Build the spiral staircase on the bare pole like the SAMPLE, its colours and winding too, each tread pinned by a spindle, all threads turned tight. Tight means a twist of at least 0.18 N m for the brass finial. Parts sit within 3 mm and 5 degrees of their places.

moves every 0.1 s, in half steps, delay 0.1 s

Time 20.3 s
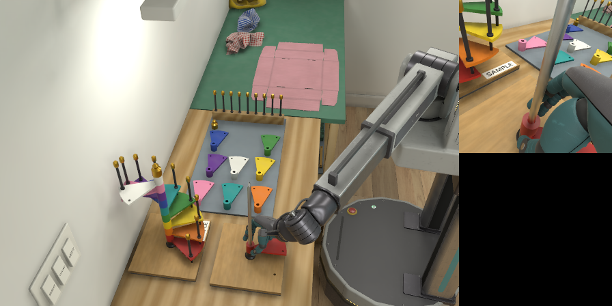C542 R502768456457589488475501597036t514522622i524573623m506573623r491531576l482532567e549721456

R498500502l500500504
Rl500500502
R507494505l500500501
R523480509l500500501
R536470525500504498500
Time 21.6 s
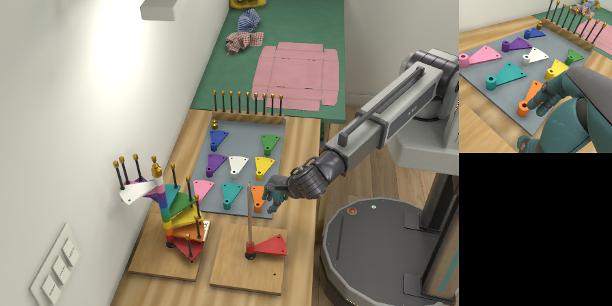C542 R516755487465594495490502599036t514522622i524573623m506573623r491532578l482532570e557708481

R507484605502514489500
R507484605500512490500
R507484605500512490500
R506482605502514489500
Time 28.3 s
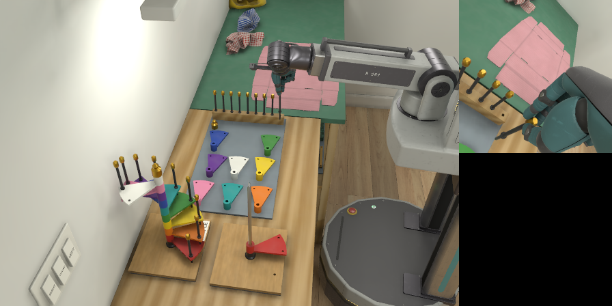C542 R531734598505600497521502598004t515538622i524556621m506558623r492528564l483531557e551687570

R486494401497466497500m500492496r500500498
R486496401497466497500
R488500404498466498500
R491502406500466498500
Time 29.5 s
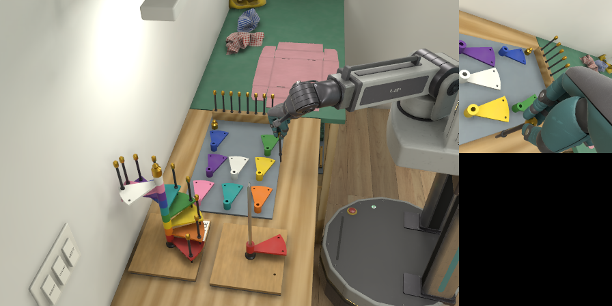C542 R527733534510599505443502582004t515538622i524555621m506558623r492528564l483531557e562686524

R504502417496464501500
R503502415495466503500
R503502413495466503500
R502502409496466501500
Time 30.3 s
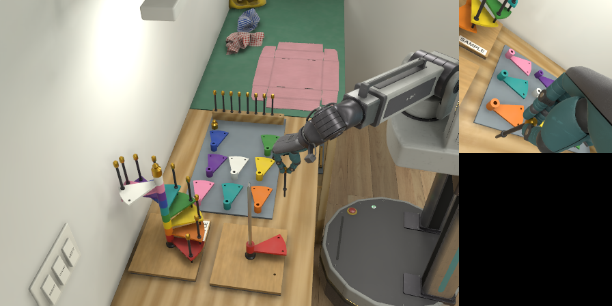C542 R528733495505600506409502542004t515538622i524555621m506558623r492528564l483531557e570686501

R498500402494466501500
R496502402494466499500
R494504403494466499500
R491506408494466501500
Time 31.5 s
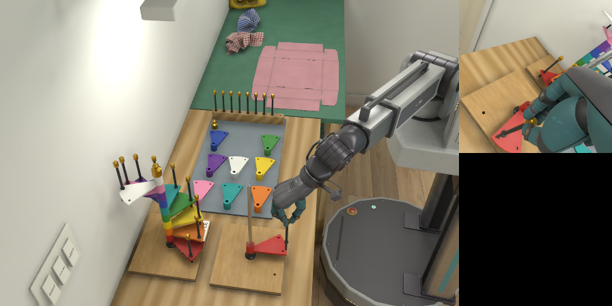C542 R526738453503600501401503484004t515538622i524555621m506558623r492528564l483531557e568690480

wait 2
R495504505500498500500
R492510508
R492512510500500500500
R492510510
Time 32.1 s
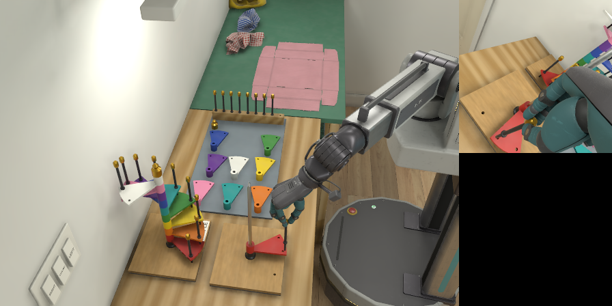C542 R525739453503600500401503484004t515538622i524555621m506558623r492528564l483531557e567691481

R495506505
hold
hold
hold
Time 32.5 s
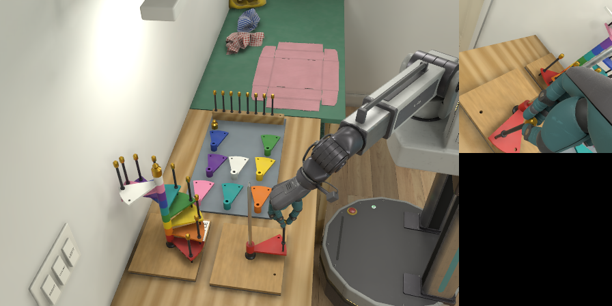C542 R524741454503600500401503484004t515538622i524555621m506558623r492528564l483531557e566692482

R499502504
R497504505
R497504503
R497502503
R498504502
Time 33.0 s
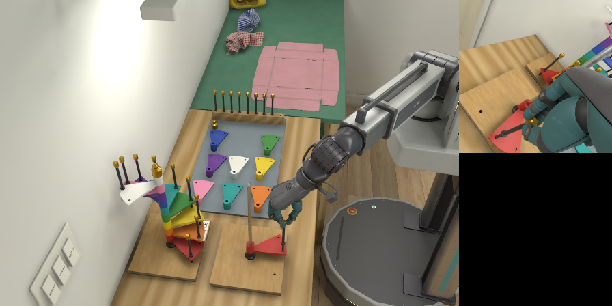C542 R524742454503600500401503484004t515538622i524555621m506558623r492528564l483531557e566693482

R498506502
hold
hold
hold
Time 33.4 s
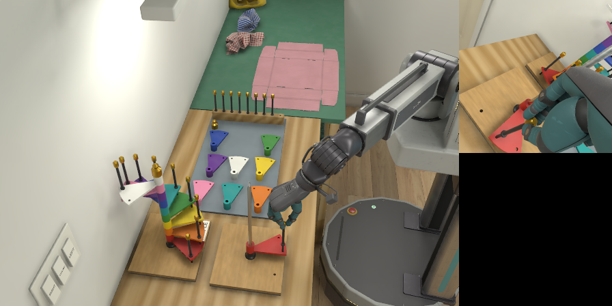C542 R524743454503600500401503484004t515538622i524555621m506558623r492528564l483531557e566693482

R500506500t502512495
R499512496
R496512482
R491508471
R488508464t501508497i499499499m499494497l501500500
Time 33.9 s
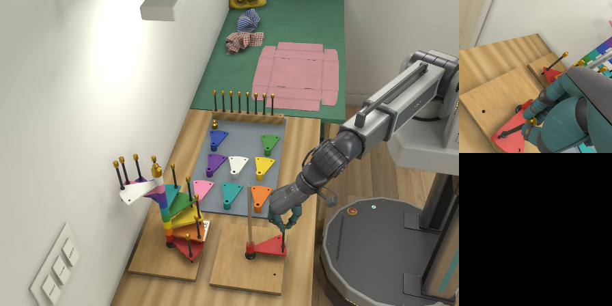C542 R524745452503600500401503484004t516538622i524555621m506558623r492528564l483531557e566695480

R483508463
R480508466
R476506468i499497499
R480504476
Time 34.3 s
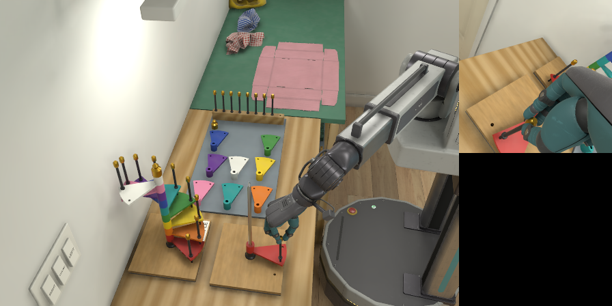C542 R521747444503600501401503484004t516538622i524556622m506558623r492528564l483531556e562697472

R484504483
hold
R496500501
R498498502
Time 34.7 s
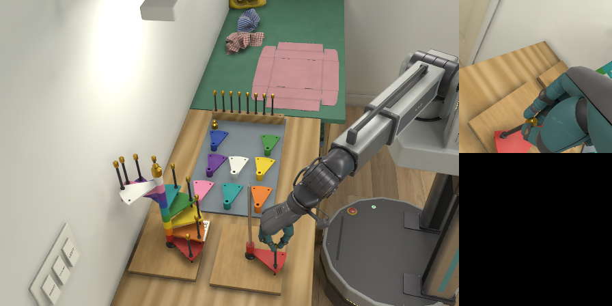C542 R518748440503600501401503484004t516538622i524556621m506558622r492528564l483531556e559697468

hold
hold
R498500500t499508497
R499500496
R499498496
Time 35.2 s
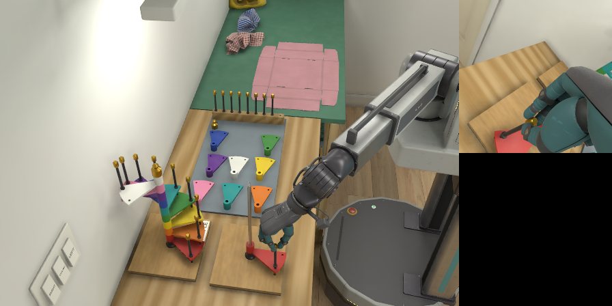C542 R518748440503600500401503484004t516538622i524556621m506558622r492528564l483531556e559697468

R500498498
hold
hold
hold
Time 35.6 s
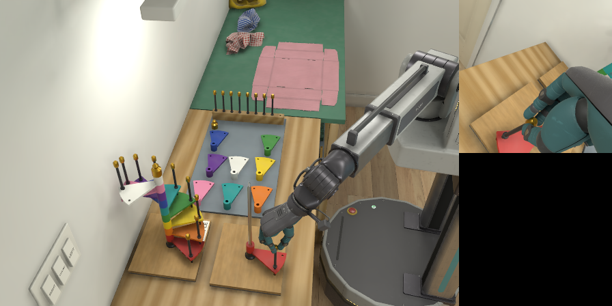C542 R518748439503600500401503484004t516538622i524556621m506558622r492528564l483531556e559697467

R497500503t500509497
R496502501
R498506500i499496499
R498506502m500493497
R498506502t499510496
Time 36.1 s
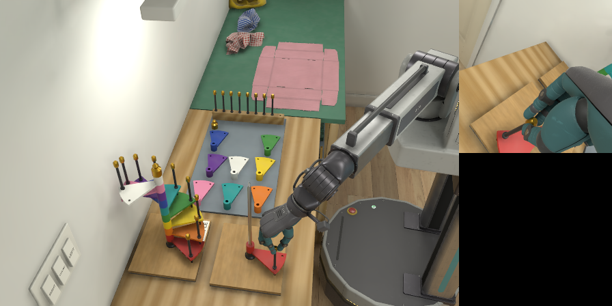C542 R517749438503600500401503484004t516538622i523556622m506558623r492528564l483531556e559698466

R498504502
R501506504
R501506506
R501504506
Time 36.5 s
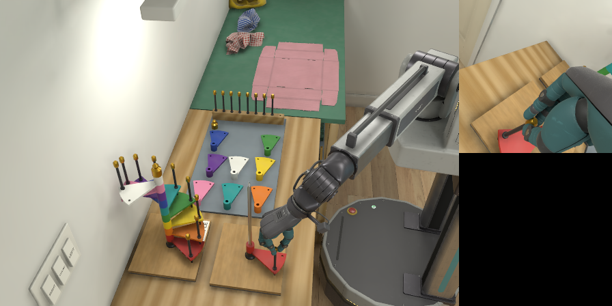C542 R518750439503600500401503484004t515538622i523556621m506558623r492528564l483531556e559699467

Rt501511496
hold
hold
R498498502t500506498i500498499m500496498
Rt499500500i500499500m500501500r500500499
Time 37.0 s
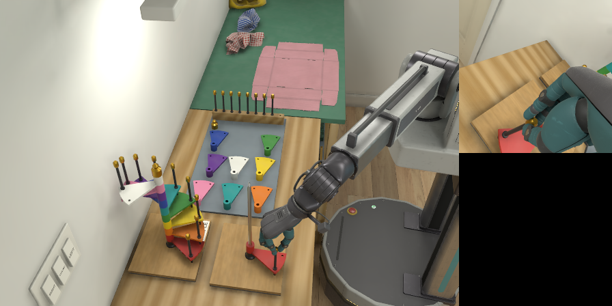C542 R518750439503600500401503484004t515538622i523555621m506558623r492528564l483531556e559700467

Rt500499500i500501500r500500501
Rr499500500
Rt500499500i500502501m500501500r500500499
Rr500500499
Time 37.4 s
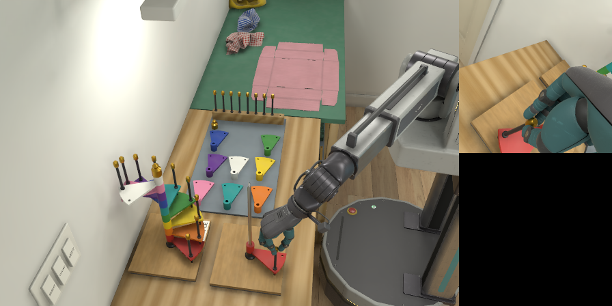C542 R518750439503600500401503484007t515536622i524556622m506560623r492528564l483531556e559700467

Rt500495500i500506501m500505500r500500501l500500501
Rt500492500i500510501m500509500r499501505l499500502
Rt501490500i500512501m500511500r499501506l499500507
Rt501489500i500512500m501511500r499503507l500500510
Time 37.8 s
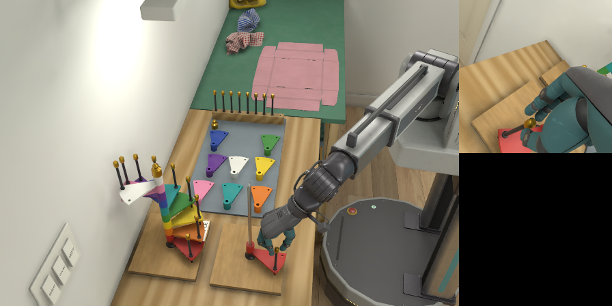C542 R518750439503600500401503484017t514532622i524562623m506565623r492528566l483531557e559700467

Rt500489500i500511500m501511500r500502508l500501507
Rt500491500i500509500r500501507l500500506
Rm500504500l500500504
Rl500501504
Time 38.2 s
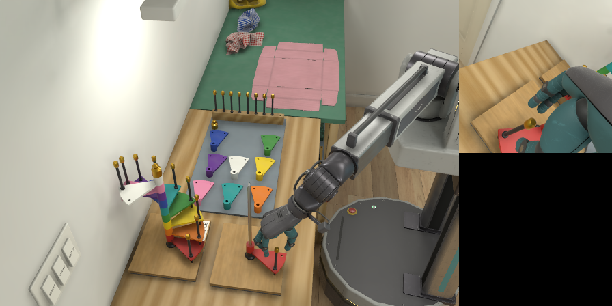C542 R518750439503600500401503484045t515518622i524578623m507579623r492531577l482531567e559700467

hold
R498496502r500501500l500501502
R498480502500498500500
R501462506498492498500
R510454526494482499500
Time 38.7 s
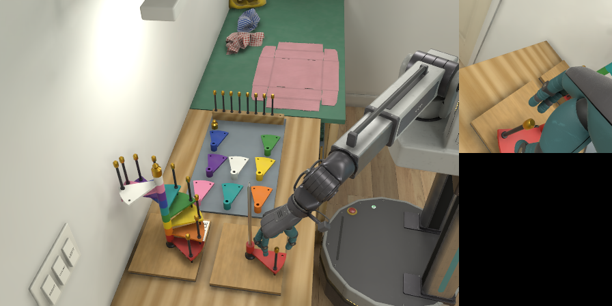C542 R518748439503600501401503483048t515516622i524579623m506579623r492532578l482532570e559698467

R517456549489472498500
R516470570487466497500
R510486580487466495500
R499502584486466493500
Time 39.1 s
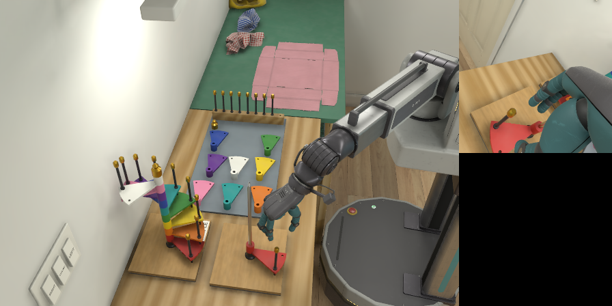C542 R521740448504600495406502465048t515516622i524579623m506579623r492532578l482532570e561692483

R488512585486466493500
R476520585488466492500
R466526586488466492500
R458530585488466491500
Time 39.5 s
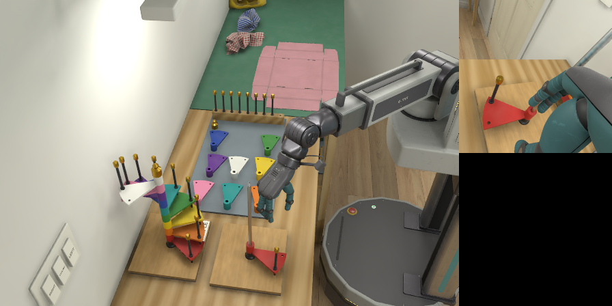C542 R520742465512598487419502442048t515516622i524579623m506579623r492532578l482532570e555695506

R454534584489464488500
R451536581489464488500
R450540579491466490500
R454542576491466490500
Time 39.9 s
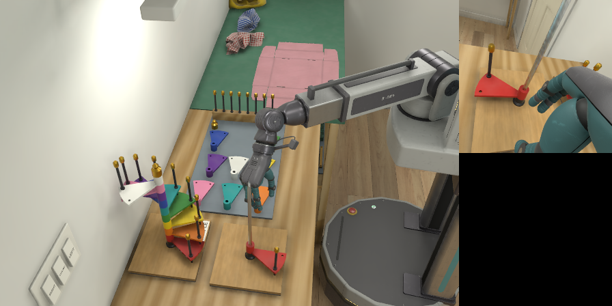C542 R512748481522596483434502425048t515516622i524579623m506579623r492532578l482532570e537702526

R459542571493466487500
R468542559493466487500
R478540546495466489500
R490532529498472490500
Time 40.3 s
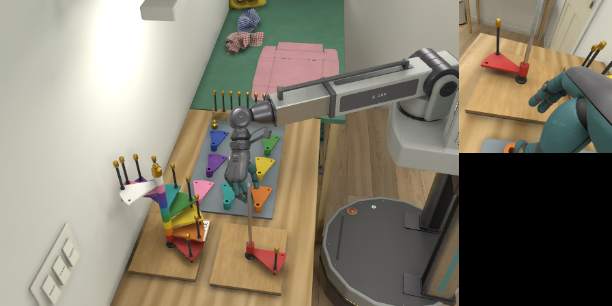C542 R502758498536592484459500409048t515516622i524579623m506579623r492532578l482532570e517712539

R499522513498482492500
R501512506499492496500
hold
hold
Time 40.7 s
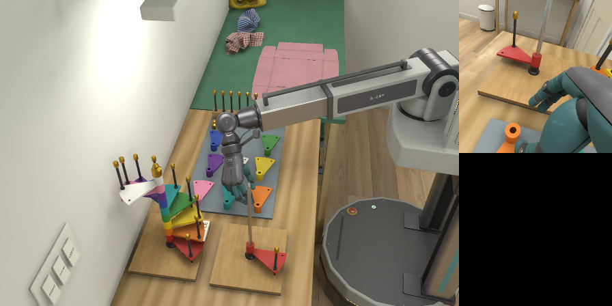C542 R502764502543590488473500404048t515516622i524579623m506579623r492532578l482532570e509718541

R500498502500500500500
R500500502t500501500i500502500m500498500
R506514499t500504500i500498500m500495500
R514530497500498500500i500499500m500495500
R520540496m500495500
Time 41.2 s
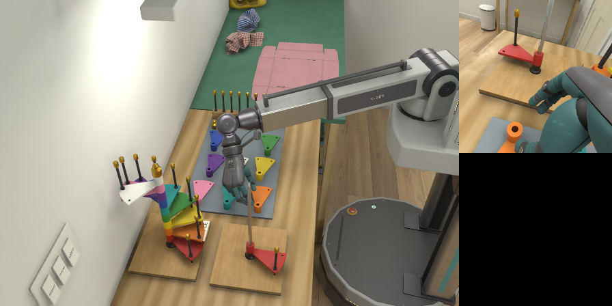C542 R502765502543590488473500404046t515517622i524579623m506577623r492532578l482532570e510719541

R520542496t500504500i500499500m500495500
R518538498t500504500m500495500
R516530498t500504500i500498500m500495500
R508518498t500505500i500495500m500495500
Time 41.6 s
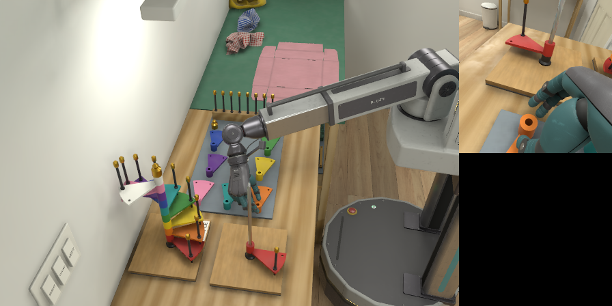C542 R507775500543590489474501404036t515522622i524578623m506570623r492532578l482532570e513726540

Rt500505500i500492500m500495500
R500500502t500505500i500492500m500495500
Rt500505500i500492500m500495500
Rt500505500i500492500m500495500
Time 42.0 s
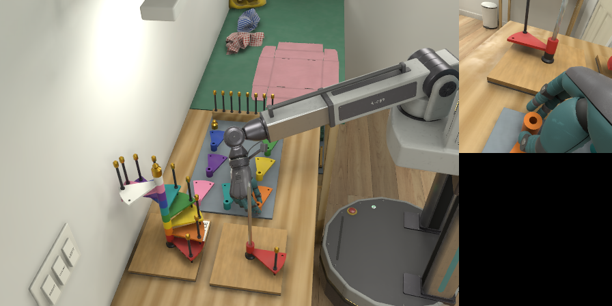C542 R508776500543590489474500404024t515528622i524569623m506564623r492532578l482532570e514728540

Rt500501500i500492499m500499500
Ri500493499
Ri500495499m500500499
Rt500506498i500499500m500497499
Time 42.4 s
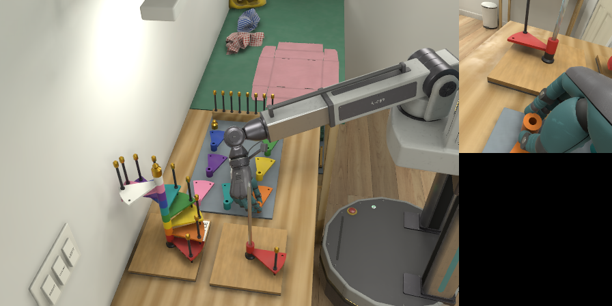C542 R508776500543590489474500404019t515528623i524561623m506563623r492532578l482532570e514728540

Rt501513496i499497499m500494498r500499497l501500498
Rt501518494i499494499m499491497r500499496l501499496
Ri499493498r500499496l502499496
Rm499491496r500499496l502499496
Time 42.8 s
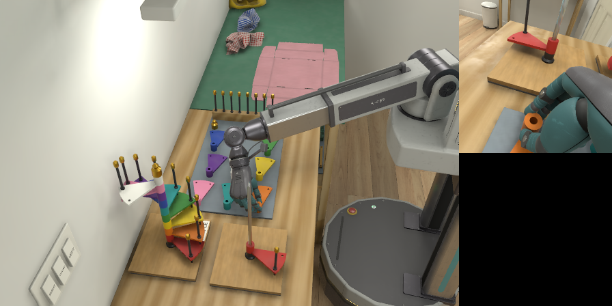C542 R508776500543590489474500404016t516530622i524560622m506562623r492531576l482532568e514728540

Rr500499496l502500496
Rm500490496r500499496l501499496
R498496502t501517494i498493498r500499496l501499496
R498480502500504500500r500499496l500499496
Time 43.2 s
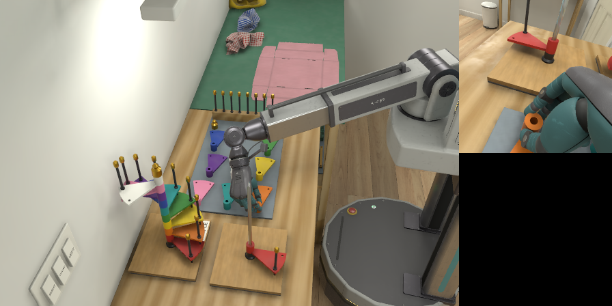C542 R508776500543590489474500404015t515531622i524560622m506562623r492530571l484530562e514728540

R498458502500508500500r500499496
R499432496500520500500t502517494r500499496
R500412490500532500500r500500496l500501499
R498402484500538500500
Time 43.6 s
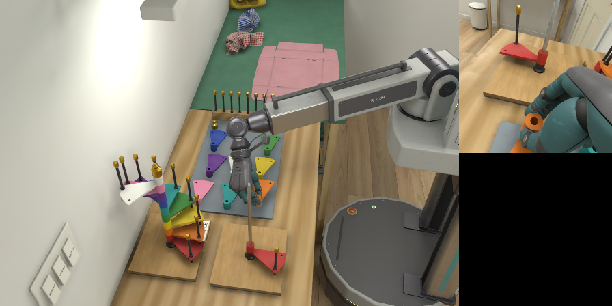C542 R507765499541590484463501407015t515531622i523560622m506562623r492529567l483530558e517721540

R498402480500538500500
R496404474498538500500r500500497l500501499
R495408470498538500500
R495410468500538500500
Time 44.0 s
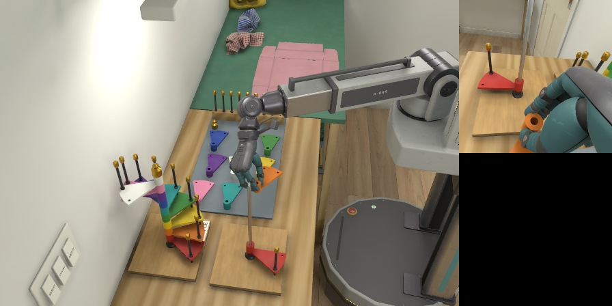C542 R507744493535590474438501421015t515531622i523560622m506562623r492529565l483531557e527703539

R495412468500540500500
R496414466500540500500
R496416464500538502500
R495416462500538502500
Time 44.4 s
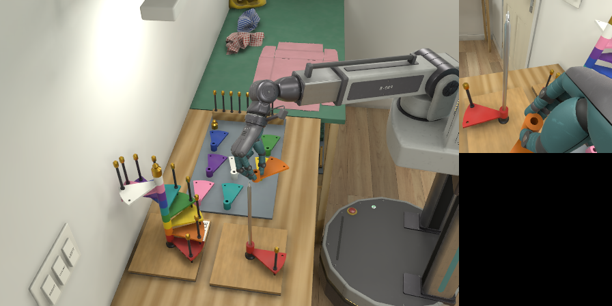C542 R506725485526590465418501443015t515531622i523560622m506562623r492529564l483531556e536686532

R495418460498538500500
R494422456498538500500
R494424454500538500500
R493428450500538500500
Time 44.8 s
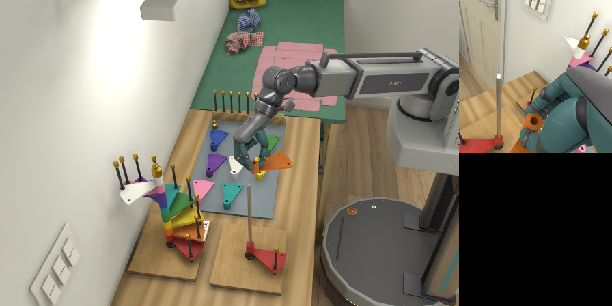C542 R504707476514591460405501468015t515531622i523560622m506562623r492529564l483531556e543672521

R492434446500538500500
R491446443498538500500
R491460441498538500500
R493478450500530500500
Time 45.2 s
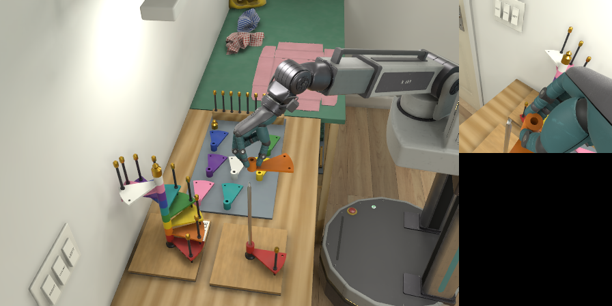C542 R502695465503591458400500493015t515531622i523560622m506562623r492529564l483531556e548659505

R494492464500520500500
R496498482500510500500t500517494m500489495l501500501
R497500497
hold
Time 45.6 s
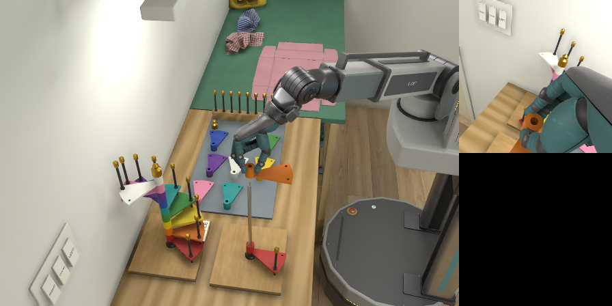C542 R501692456496591458400500510015t515531622i523560622m506562623r492529564l483531556e549657493

hold
R498502502
R496512501503502497500
R494524499509504496500
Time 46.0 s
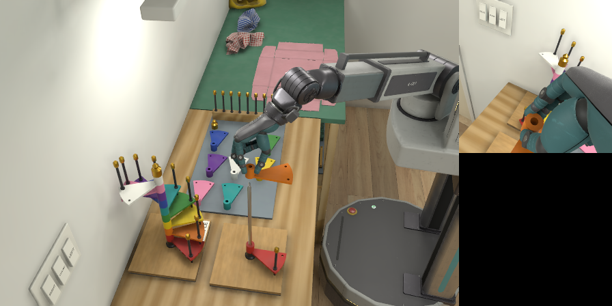C542 R501692456496591458400500510015t515531622i523559622m507562623r492529564l483531556e549657493

R494534499510504498500
R496538501
R498538502
R498540502
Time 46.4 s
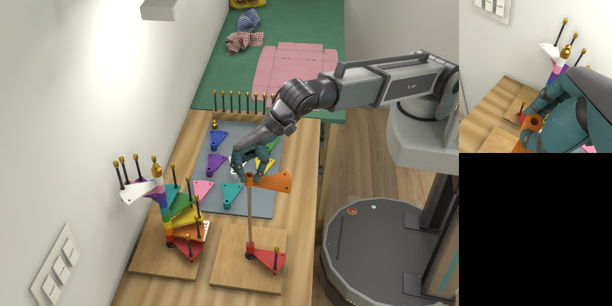C542 R500701455497593463401501512015t515531622i523559622m507562623r492529564l483531556e548661490

R498552502
R498568502
R498582502t502517494
R498592502500502498500
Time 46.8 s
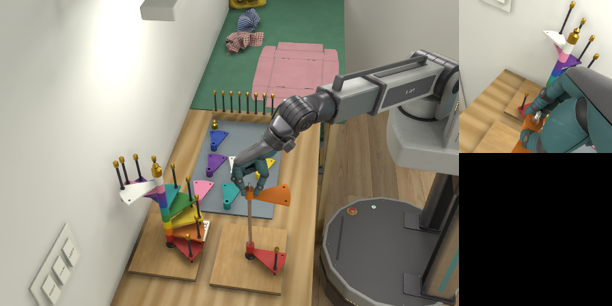C542 R500714455497593463401501512015t515531622i523559622m507562623r492529564l483531556e549671490

R499598504
R498598502500500500500
R498598502
R498598502
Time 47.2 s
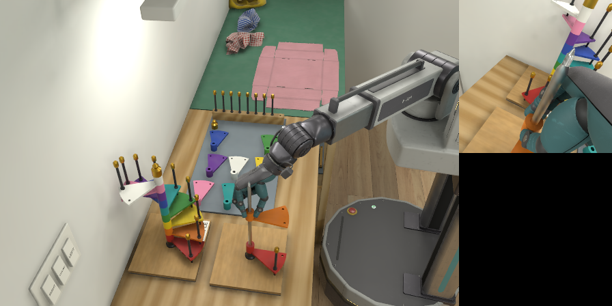C542 R500735455497593463401502513015t515530622i523559622m507562623r492529564l483531556e549689490

R498598502
R498594502i500494499
R498576502
R498554502
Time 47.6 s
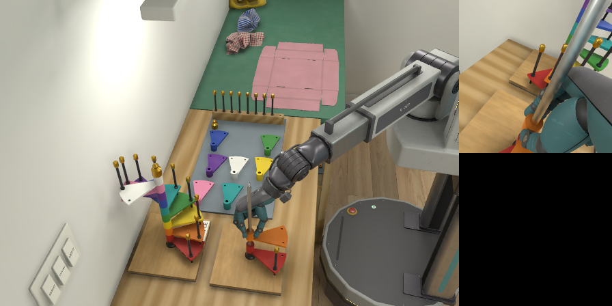C542 R500756455497593463401502512015t515531622i524559622m507562623r492529564l483531556e549707491

R498528502
hold
hold
hold
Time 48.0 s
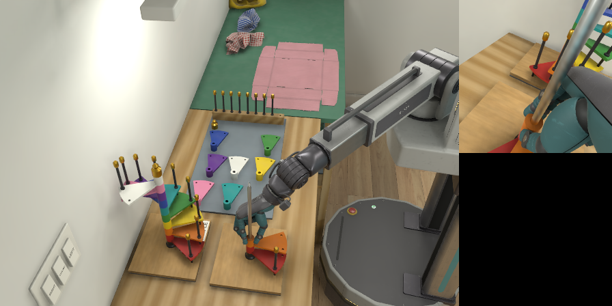C542 R500761455497593463401501513015t515530622i524559622m507561623r492529564l483531556e549713491

Rt502512496i499497499m499492497
R498498502t500504499i500499500m500498499
Rt500499500i500501500m500501500r500500499l499500500
Rr500500501l499500500
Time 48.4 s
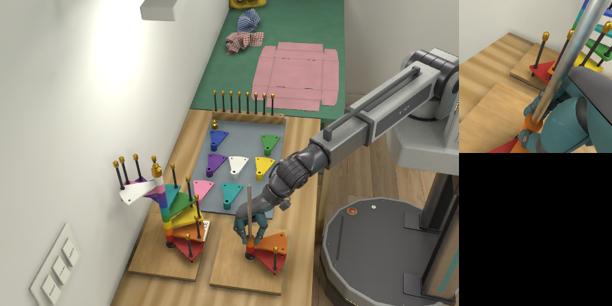C542 R500761456497593463401501513016t515530622i524559622m507562623r492529564l483531556e549713490

Ri500501500m500501500r500500501l501500500
Rt500499500i500501500m500501500r500501500l501500500
Rt500497500i500504501m500503500r500500499
Rt500493500i500509501m500507500r500500503l500499504
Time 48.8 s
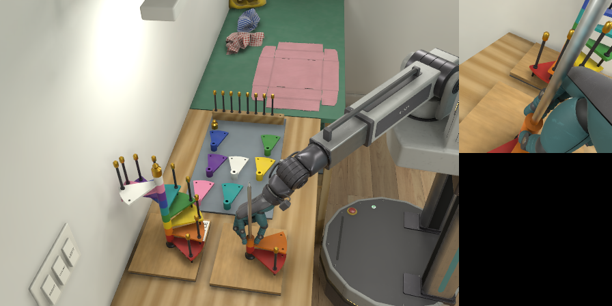C542 R500761455497593464401502513020t515528622i524561623m507564623r493529565l483531556e549713490

Rt500492500i500513501m500509500r499501507l500500504
Rt500496500i499509500r499501506l499501507
Rl500500505
R499496504t500501500r500501507l500501509
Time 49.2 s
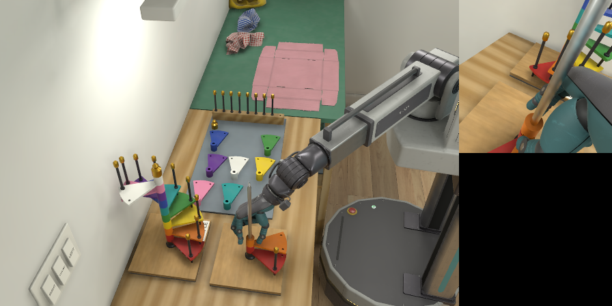C542 R500761455497593464401502513037t515521622i524573624m507573623r492530571l482531562e549713490

R502486518r500500505l500500506
R504474536500504500500r500501504
R507466558500516500500r500501502l500501502
R509462576502528500500l500501502
